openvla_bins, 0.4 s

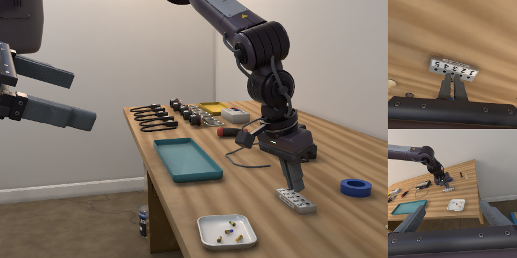R -144 -38 494, 80 22 56, 42 46 -78, 110. L 200 108 824, 30 88 36, -47 -19 86, 6. Camera 334, -1 -98 -22

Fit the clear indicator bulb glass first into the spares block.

128 128 128 128 128 128 255 127 134 129 128 128 128 14
